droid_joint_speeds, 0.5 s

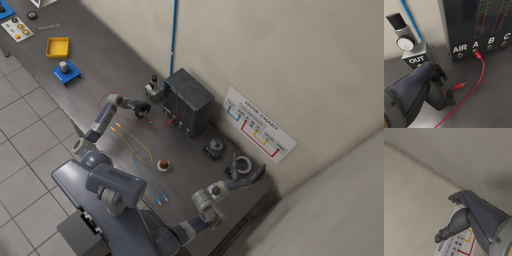R joints 10 65 -11 125 -9 -92 105, 509 -218 538, 89 41 17, 42 -91 0, 96, tips 15 -12 123, 21 106 124, 4 106 125, -13 107 122, -28 104 102. L joints 77 50 -59 73 74 -70 -8, 513 434 37, 3 -44 -90, -99 -11 1, 14, tips 17 -27 107, 17 -67 108, 6 -43 74, -10 -40 66, -21 -39 59. Torso joints 526. Base. Camera -33 -298 1607, 39 27 -88, 71 -69 10

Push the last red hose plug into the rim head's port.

[0.00, -0.01, 0.00, 0.00, 0.00, 0.00, 0.00, 0.00, 0.000, 0.000, 0.000, 0.000, 0.000, 0.000, 0.000, 0.000, 0.000, 0.000, 0.000, 0.000, 0.000, 0.000, 0.000, 0.00, -0.11, -0.07, 0.04, -0.08, 0.10, 0.02, 0.85, 0.000, 0.000, 0.000, 0.000, 0.000, 0.000, 0.000, 0.000, 0.000, 0.000, 0.000, 0.000, 0.000, 0.000, 0.000, 0.002, 0.000, 0.000, 0.000]
